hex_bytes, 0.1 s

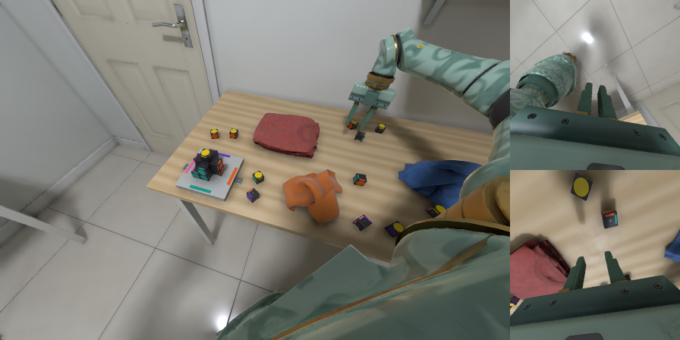R 347 364 488, -9 98 -15, 87 1 -50, 36. L -387 268 -26, 0 100 -1, -43 1 90, 12. Base. Head -30 52. Camera 451, 0 79 61, 100 0 0

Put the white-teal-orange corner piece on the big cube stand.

8BE89481D800800800AC5800800800800800800E42800800800800800
